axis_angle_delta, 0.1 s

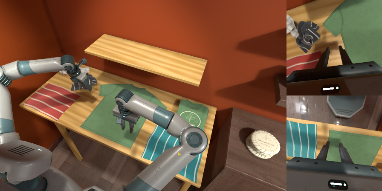R 489 -110 130, 0 0 -100, 0 100 0, 40. L 654 284 137, 26 -5 -96, -15 -99 1, 40. Base. Camera 43 -395 983, 62 27 -74, 41 -91 2

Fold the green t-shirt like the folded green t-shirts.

right position: -0.5 -0.4 -1.2; rotation: -0.09 0.95 0.30 0.1
left position: 2.9 -5.2 -0.2; rotation: -0.10 -0.87 -0.48 5.2
base: 0.0 0.0 0.0
